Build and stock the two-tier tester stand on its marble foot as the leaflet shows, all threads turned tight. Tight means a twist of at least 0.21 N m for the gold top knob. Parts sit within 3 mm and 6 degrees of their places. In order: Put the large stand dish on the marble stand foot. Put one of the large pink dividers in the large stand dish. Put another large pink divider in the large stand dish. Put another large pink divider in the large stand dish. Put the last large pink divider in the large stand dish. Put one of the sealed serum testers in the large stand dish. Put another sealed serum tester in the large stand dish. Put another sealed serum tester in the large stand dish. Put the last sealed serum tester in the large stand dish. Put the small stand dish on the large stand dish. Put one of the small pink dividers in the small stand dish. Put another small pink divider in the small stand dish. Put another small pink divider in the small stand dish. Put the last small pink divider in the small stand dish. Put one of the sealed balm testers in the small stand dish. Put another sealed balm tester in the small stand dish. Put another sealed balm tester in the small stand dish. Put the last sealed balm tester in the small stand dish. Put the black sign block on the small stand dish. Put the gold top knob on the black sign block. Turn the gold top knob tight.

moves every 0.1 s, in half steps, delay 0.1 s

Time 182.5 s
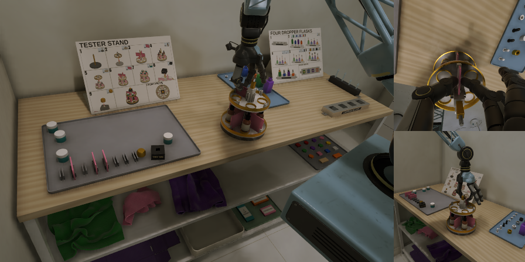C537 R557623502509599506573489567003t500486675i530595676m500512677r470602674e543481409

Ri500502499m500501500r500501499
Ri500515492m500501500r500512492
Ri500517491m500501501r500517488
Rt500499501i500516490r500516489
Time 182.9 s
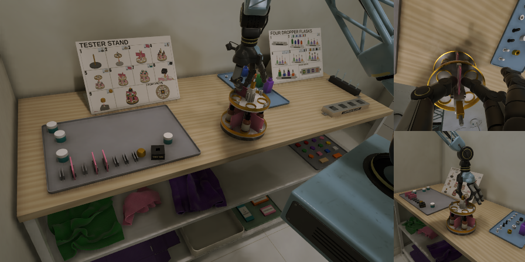C537 R557623502509599506573489567006t500484675i530604672m500513677r470607670e543481409

Ri500515489m500501501r500512491
R498490500i500512491r500508494
R496474499i500509493
R475456483r500502498e491482463
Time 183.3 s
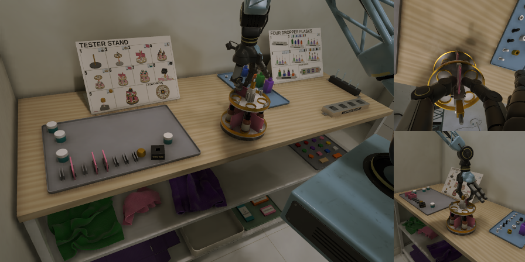C537 R557622503509599506573489567008t500483676i530622659m500515678r470623658e543481408

R442446460i500501499
R411446442i500502498r500502498
R398452433
R395468430500502498500r500504496
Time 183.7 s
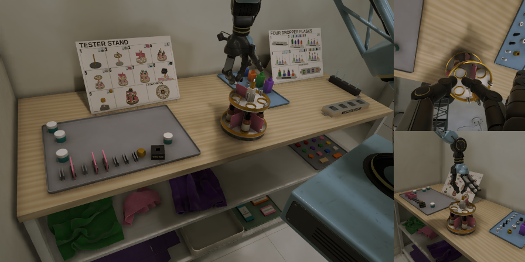C537 R544611494508599507573489567008t500483676i530623659m500515678r470622660e541475397

R393488428500504498500i500503497
R391510424500506500500
R391528426500506500500r500504496e449522440
R393538426500508500500r500503497
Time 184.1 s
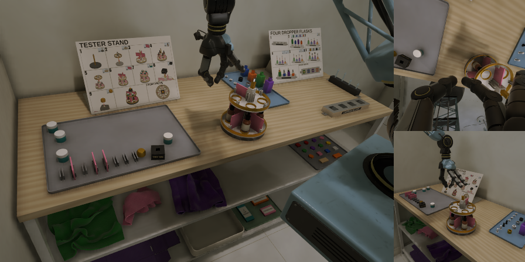C537 R521610479509599507576489564008t500483676i530622659m500515678r470622660e534474382

R393542426502508500500
R395540428502508500500
R397540427500508500500
R395540428500506500500r500503497
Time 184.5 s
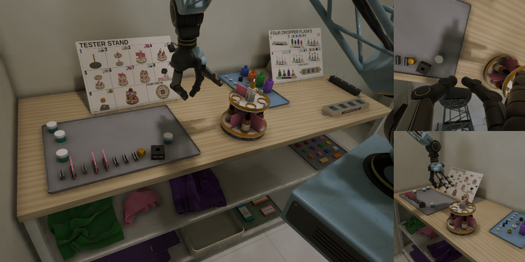C537 R499618464511599507579487559008t500483676i530622659m500515678r470621660e523481371

R395540428500506502500
R395540426500508502500e456546447
R397540427500508502500r500503497
R395542428502506500500
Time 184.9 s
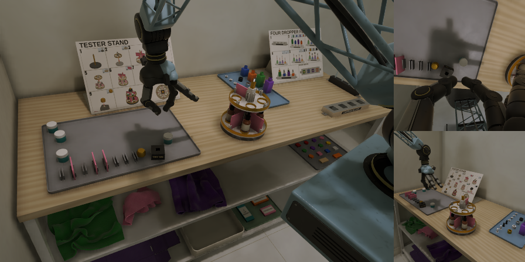C537 R477626448511599507583487555008t500483676i530622659m500515678r470620661e513490360

R395540428502508500500r500503497
R395540428500508502500r500503497
R395540428500508502500r500503497
R395540428500506502500r500507494e464566461
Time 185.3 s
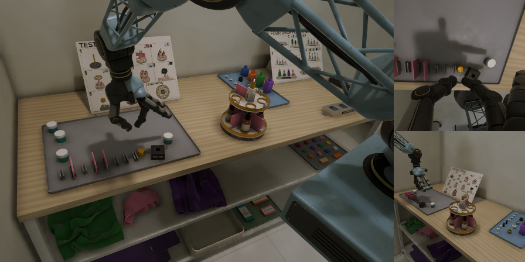C537 R454635434512599507585486550008t500483676i530622659m500515678r470618663e505502351

R397540427500506500500
R406540432500506500500r500508493
R422540446502506502500r500503497
R447536465
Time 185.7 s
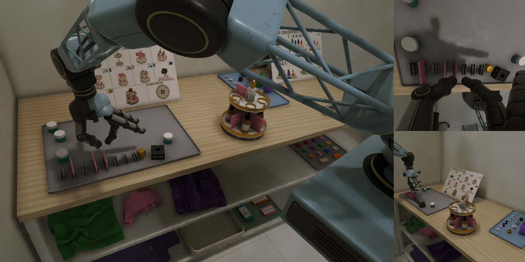C537 R433643419513599507588485546008t500483676i530622659m500515678r470625657e497517344

R475532483500502502500
R494522497
R500510502
hold
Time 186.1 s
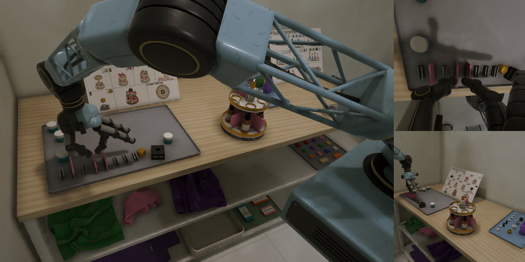C537 R428649416513599508588485544008t500483676i530622659m500515678r470625657e494524343

hold
hold
hold
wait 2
R502516500
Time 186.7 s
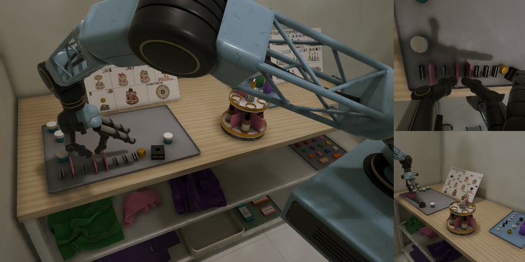C537 R428649416513599508588485544008t500483676i530622659m500515678r470625657e494524343

R502532500498498502500
R500536498
R498526498
R500514498
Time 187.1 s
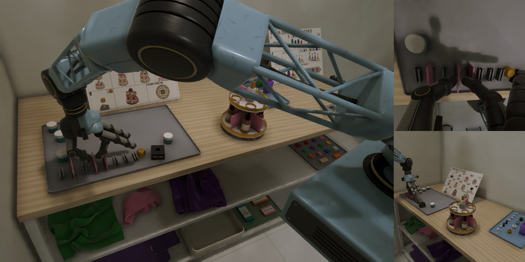C537 R428655416512599507588486545008t500483676i530622659m500515678r470625657e494526344

R500506500
hold
hold
Rt500502500i500502498m500498500
Rt500506500m500494500
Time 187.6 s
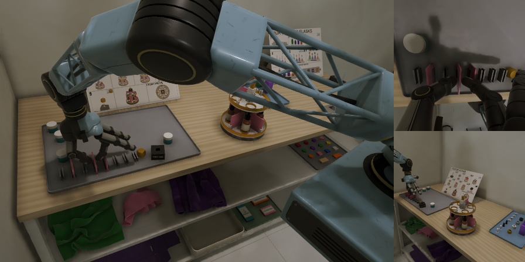C537 R428656415512599507588486545008t500483676i530622659m500515678r470625657e493528344

hold
Rt500506500m500494500
Rt500503499m500495498r500499501
Rt500506496i500500499m500489494r500494505
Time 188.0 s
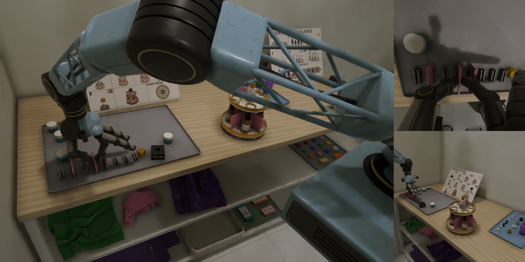C537 R428656415511599507588486545001t500487677i530621660m500511679r470625657e493527344

Rt500510495i500496503m500482491r500493506
Rt500511494i500493505r500492506
Rt500511495i500494505m500483492r500492506
Ri500496503r500492506
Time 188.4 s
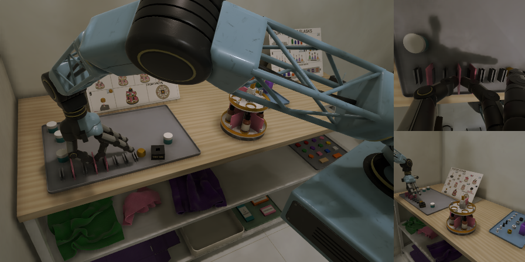C537 R428656415512599507588486545000t500488676i530612668m500510678r470617663e493527344

Rr500492505
Ri500498501r500492505
Rr500492505
R500496500r500492505
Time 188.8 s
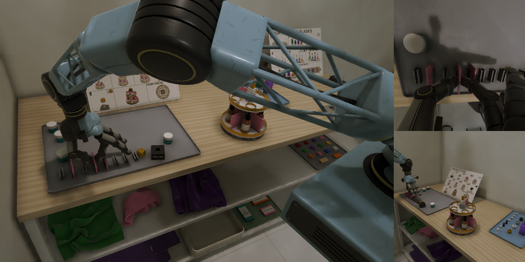C537 R428656415512599507588486545000t500488675i530608670m500510678r470607670e493527344

R500484500i500496502r500492505
R502464502i500495503r500492504
R513440506500494500500
R530424512500486500500i500495502e523438491
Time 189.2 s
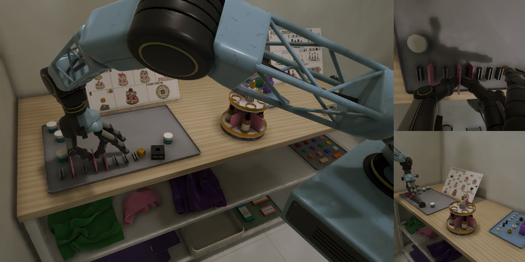C537 R428652416511599507588486545000t500488675i530604672m500510678r470598675e494525344

R565430529500470500500i500497501r500498501e532420498
R595448545500454498500i500497501e542408510
R613458555500446498500i500495502e548402526
R615460555500444498500e553404535
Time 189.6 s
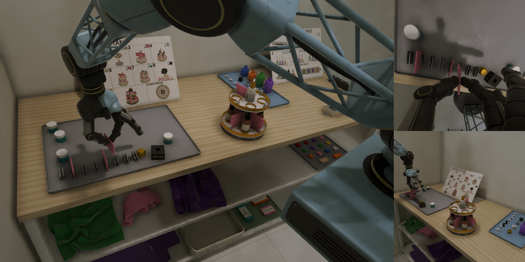C537 R443639423509599510574487566000t500488675i530600674m500510678r470595676e501509344

R612458553500446500500e560406542
R612460553500446498500
R614458553500446498500
R612458553500444498500
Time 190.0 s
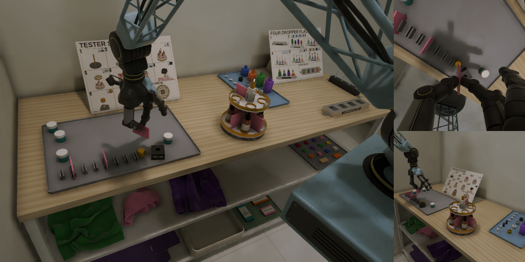C537 R467631434504599513542487590000t500488675i530596676m500510678r470595676e514489352

R614458553500444498500
R613460555500446498500
R610460553498448498500
R608462554498448498500
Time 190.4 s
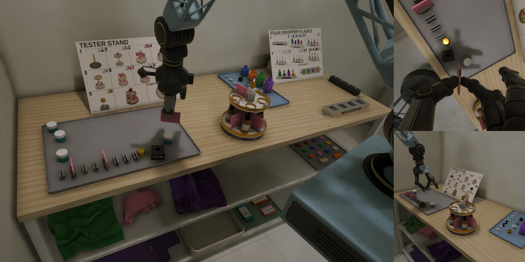C537 R490622445499599514503486599000t500488675i530596676m500510678r470595676e531471366

R604464552500450498500
R600464549500452500500
R595464545500454500500e583462543
R595466547500456498500e576470538
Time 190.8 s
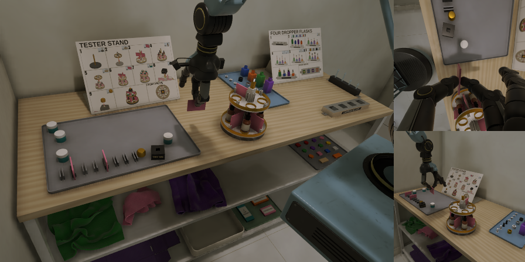C537 R512614455495599512467486593000t500488675i530596676m500510678r470595676e551460378

R591472546498458498500e572476537
R590478552498464498500
R589484556500472500500
R581492557500478500500
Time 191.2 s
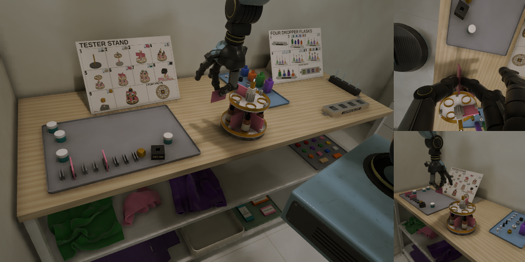C537 R531609465492599510442487580000t500488675i530596676m500510678r470595676e567455386

R572498555500486498500
R566504553500492498500
R559506548500494500500
R553508547
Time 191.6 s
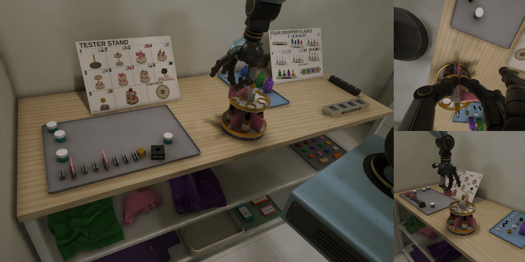C537 R546609476491599509434488574000t500488675i530596676m500510678r470595676e575455394

R546508544
R533508534
R521504521
R509502509
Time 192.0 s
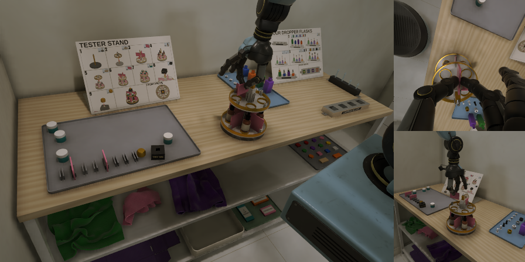C537 R555610484491599509433487573000t500488675i530596676m500510678r470595676e579457401

hold
hold
hold
hold
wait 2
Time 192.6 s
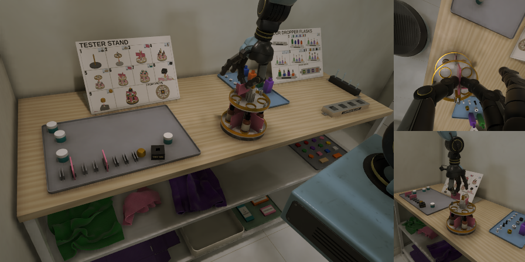C537 R556611485491599509433487573000t500488675i530596676m500510678r470595676e579457402

R505506505
R509514509502498498500
R507518507
R502518502504500497500
R500518498504500497500
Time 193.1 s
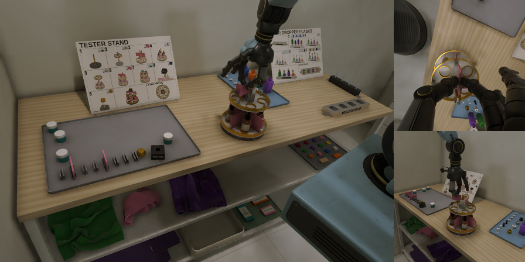C537 R557613486492599510433488573000t500488675i530596676m500510678r470595676e578458404

R500520500504500497500
R500522502502500498500
R502520500
R500522500
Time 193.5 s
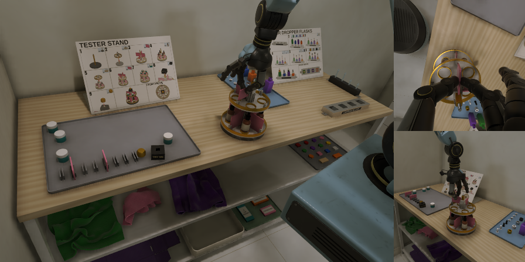C537 R557617486494599512433487573000t500488675i530596676m500510678r470595676e576460405

R502526500498500502500
R502524500
R502516502498500502500
R500506500498500502500
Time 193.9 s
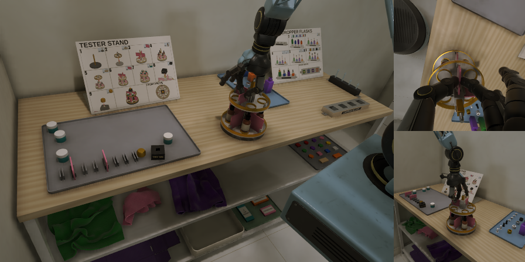C537 R557622486493599511433488573000t500488675i530596676m500510678r470595676e576462409

hold
hold
hold
hold
Rt500505498m500491496
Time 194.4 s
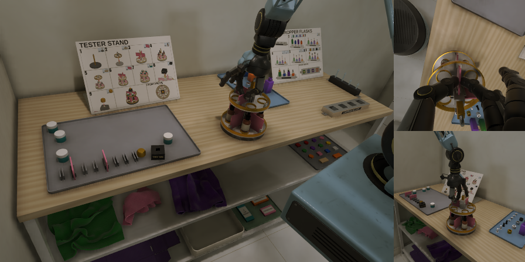C537 R557623486492599510433487573000t500488675i530596676m500510678r470595676e577463410

Rt500499500m500499500
Rm500501500
hold
Rt500499500m500501500
hold
Rt500497500m500503500
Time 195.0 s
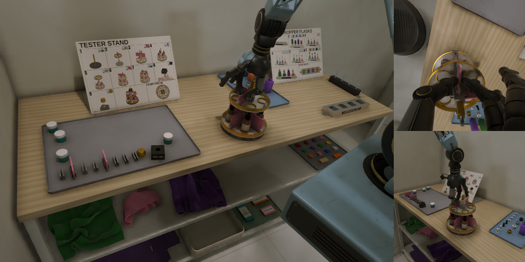C537 R557623486492599510433487573003t500486676i530596676m500512678r470595676e577463410

Rt500496499m500503499
Rt500498500i500504498r500504498
Ri500515492m500501500r500516491
Ri500517491r500517491
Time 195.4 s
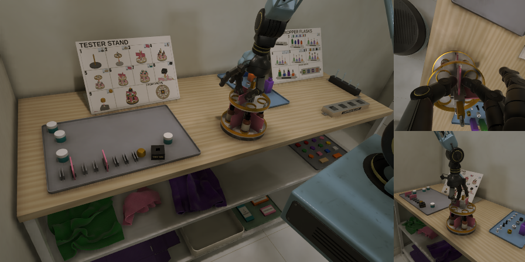C537 R557623486492599510433487573008t500483675i530598675m500515678r470597676e577463410

Ri500516490r500516490
Ri500515489r500514489
Ri500511491r500511491
Ri500508494r500509493
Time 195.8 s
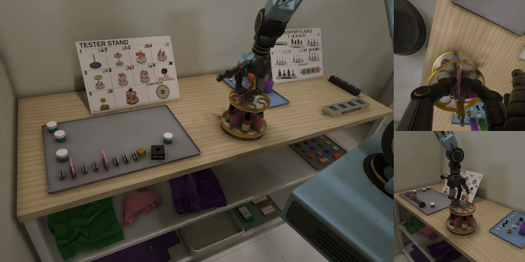C537 R557623486492599510433487573008t500483676i530619662m500515678r470617663e577463410

R498490498r500505496
R495474495i500502498
R474462475
R442464443r500503497
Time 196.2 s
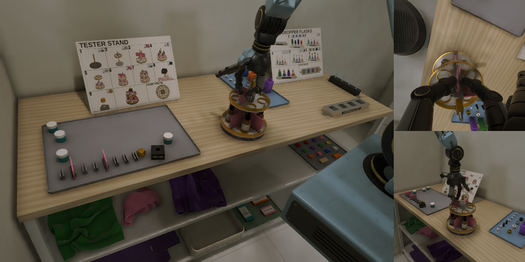C537 R556620485492599510433487573008t500483676i530624658m500515678r470622659e577461408

R412472419500498500500e464478430
R399480411500494500500
R394492418500486500500
R391508428498478498500
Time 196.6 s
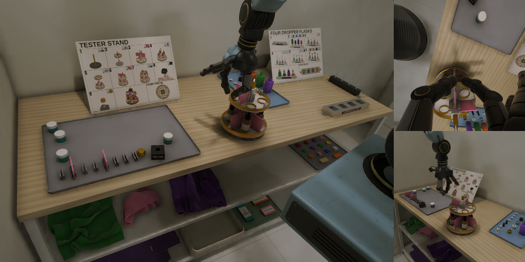C537 R538614469491599510431487571008t500483676i530624657m500515678r470622659e571457395

R384522433498470498500
R378528438498466500500
R381530440498464500500
R381530442498464502500
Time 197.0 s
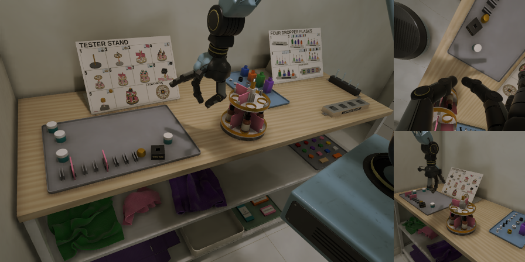C537 R513619456491599507417488554008t500483676i530624657m500515678r470622659e562459391

R381532440500464502500
R381532440500464502500e439536494
R381532442498462500500
R379532444498464500500
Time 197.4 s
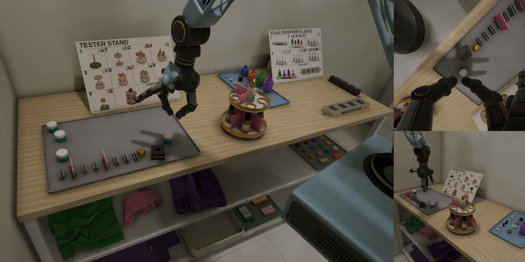C537 R488625443489599504405489530008t500483676i530624657m500515678r470622659e549466390

R381530444500464502500
R381530440500464502500
R381530440500464502500
R381532444498464502500
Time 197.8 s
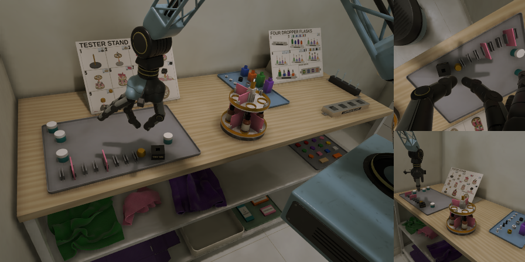C537 R463632431490599501401490504008t500483676i530624657m500515678r470622659e536475389

R381532442498464502500e436560491
R381532442500464502500e436564487
R379530440500464502500e438570486
R381530444500464502500
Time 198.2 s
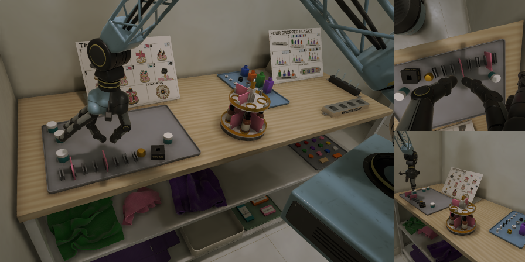C537 R437639419490599497403490478008t500483676i530624657m500515678r470622659e522488387

R392530448500468502500
R409532454500474502500
R437534468500482502500
R468532486500490502500
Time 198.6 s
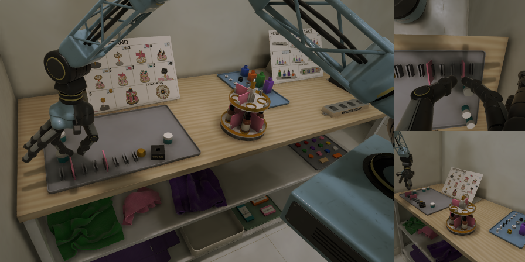C537 R416645409491600495410490458008t500483676i530624657m500515678r470622659e510504385

R492522497
R500510500
hold
hold
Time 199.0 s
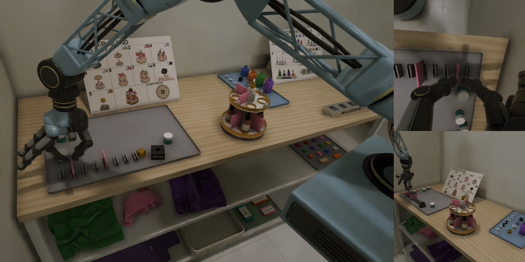C537 R413649408491599495411490455008t500483676i530624657m500515678r470622659e507510385

hold
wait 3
R502516502
R502532502498500498500
R500536502
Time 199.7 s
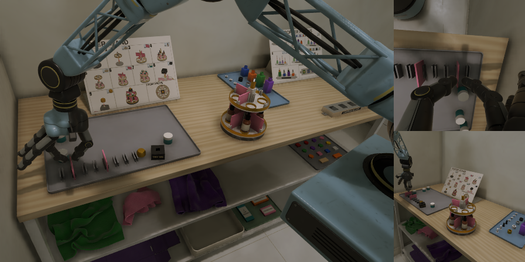C537 R413650408491599495411489455008t500483676i530624657m500515678r470622659e507510385

R500528502
R502514500
R500504500
hold
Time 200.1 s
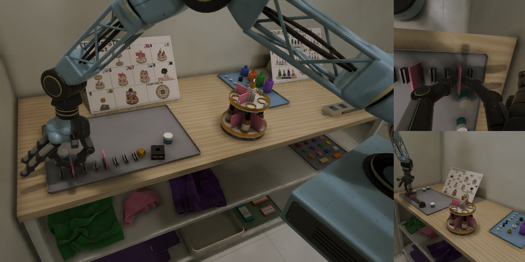C537 R414656408492599494411490455008t500483676i530624657m500515678r470622659e505514387

hold
Rt500501500m500498500r500502498
Rt500505500m500495500
Rm500495500
Rt500505500m500495500r500503497
Rt500501499m500498499
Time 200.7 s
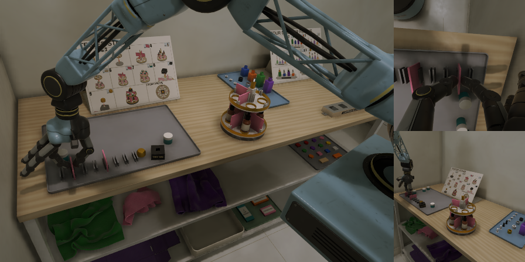C537 R414656408492599494411490455002t500486676i530624657m500512678r470621660e505514387

Rt500504498i500498502m500492496r500502498
Rt500508496i500493506m500486493r500498502
Rt500511495i500493506m500483492r500494505
Ri500492506r500492506
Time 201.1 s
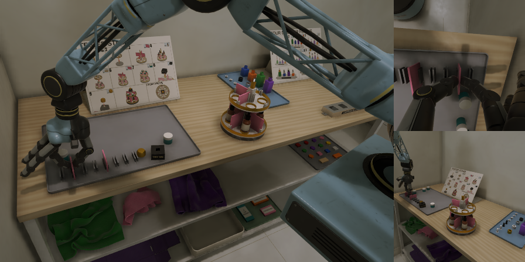C537 R414656408492599494411490455000t500487675i530622659m500510677r470620661e505514387

R500496500i500492506r500492506
R500482500i500492506r500494504
R504464501i500492505r500494504
R517440506i500492505r500495503
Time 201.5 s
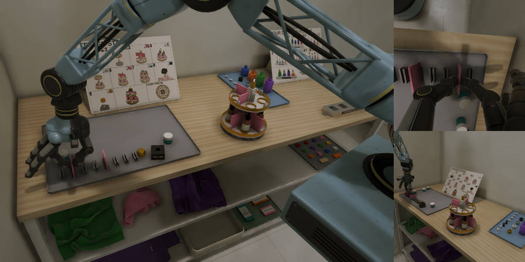C537 R414655408492599494411490455000t500488675i530612667m500510677r470611668e506514387

R538426515500498500500i500492505r500494503
R573434530500496500500i500492505r500495503
R605454542500494500500i500492504r500495503
R621466546500494498500r500495503
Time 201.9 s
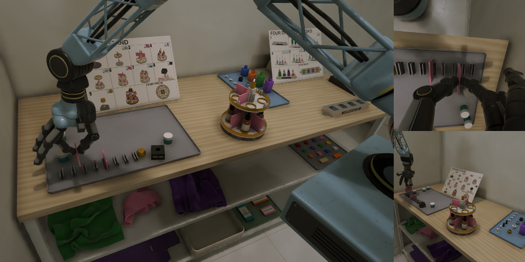C537 R421642411491599495412489454000t500488675i530603673m500510677r470604672e514501388

R624468547500494498500e571426529
R624468547500492498500i500497501r500498501e573432528
R624468547498492498500e577438530
R624468547498494498500
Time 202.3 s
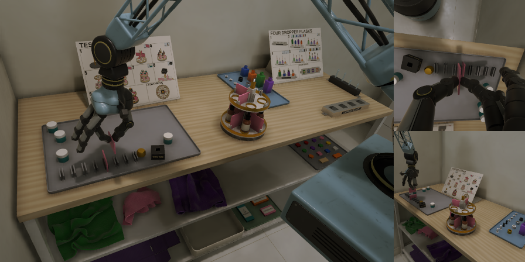C537 R447635421491599495414489450000t500488675i530597675m500510677r470600675e529484394

R624468547500494498500
R622468550500494498500
R622468550498494498500
R622468550498494498500
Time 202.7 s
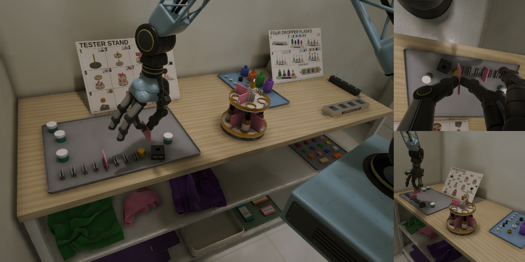C537 R473629430491599494417489445000t500488675i530595676m500510677r470599675e546473399

R624468547500492498500
R621466546500492498500
R622468548500494498500
R622468550498494498500e577466501
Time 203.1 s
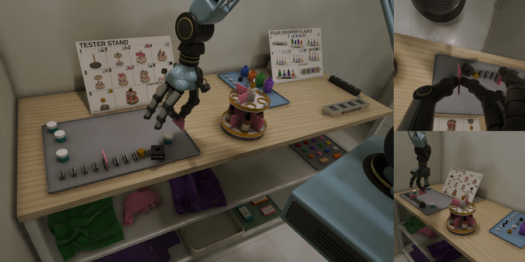C537 R498622440491599493420489441000t500488675i530595676m500510677r470599675e565463403

R622468550498494498500
R622468548500494500500
R622468548500494500500
R620470548500494498500
